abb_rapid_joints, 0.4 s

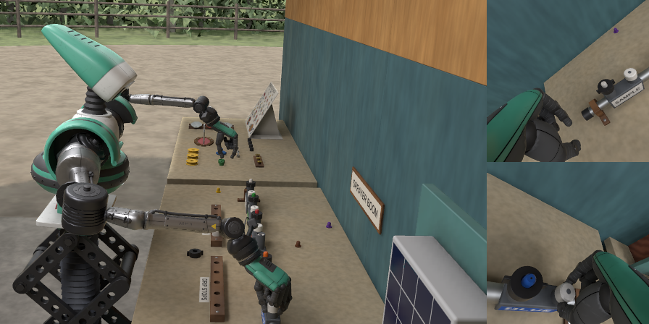R joints 51 80 -55 90 60 -51 41, 528 -511 922, 2 0 -100, 92 -39 2, 10, tips 12 29 123, 16 63 124, 7 45 62, -10 43 56, -22 42 51. L joints 66 100 -61 113 84 -53 18, 446 450 1027, 1 0 -100, -100 0 -1, 12, tips 15 -28 125, 15 -66 126, 7 -44 74, -10 -40 66, -22 -39 60. Torso joints 279. Base. Camera 356 -1710 1632, 7 96 -28, 100 -6 4
T_ROB_R: MoveAbsJ [51.5,80.1,-54.9,90.1,59.7,-50.7,41.0], vmax, fine, tool0;
T_ROB_R: g_MoveTo 10.0;
T_ROB_R: Set_thumb [12.3,29.2,123.1];
T_ROB_R: Set_index [15.8,63.2,123.9];
T_ROB_R: Set_middle [6.6,45.3,62.3];
T_ROB_R: Set_ring [-9.8,42.7,56.2];
T_ROB_R: Set_little [-21.9,42.0,51.0];
T_ROB_L: MoveAbsJ [66.3,100.2,-60.8,113.1,84.0,-53.0,17.5], vmax, fine, tool0;
T_ROB_L: g_MoveTo 12.4;
T_ROB_L: Set_thumb [14.8,-27.7,124.7];
T_ROB_L: Set_index [14.8,-66.1,126.0];
T_ROB_L: Set_middle [6.5,-44.0,74.1];
T_ROB_L: Set_ring [-9.8,-39.9,66.1];
T_ROB_L: Set_little [-21.6,-38.8,59.6];
Set_torso [279.4];
Set_base [0.0,0.0,0.0];

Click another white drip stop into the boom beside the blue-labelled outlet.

T_ROB_R: MoveAbsJ [51.4,79.9,-54.8,89.8,59.7,-50.7,40.8], vmax, fine, tool0;
T_ROB_R: g_MoveTo 0.0;
T_ROB_R: Set_thumb [20.1,68.4,103.8];
T_ROB_R: Set_index [22.9,25.8,104.1];
T_ROB_R: Set_middle [6.6,44.6,62.9];
T_ROB_R: Set_ring [-10.0,42.6,56.1];
T_ROB_R: Set_little [-21.6,42.0,50.9];
T_ROB_L: MoveAbsJ [66.3,99.7,-60.6,112.9,83.7,-53.4,17.7], vmax, fine, tool0;
T_ROB_L: g_MoveTo 12.7;
T_ROB_L: Set_thumb [14.8,-27.8,124.7];
T_ROB_L: Set_index [14.7,-65.9,125.9];
T_ROB_L: Set_middle [6.5,-44.2,73.8];
T_ROB_L: Set_ring [-9.9,-39.8,66.0];
T_ROB_L: Set_little [-21.3,-38.7,59.5];
Set_base [0.0,0.1,0.0];
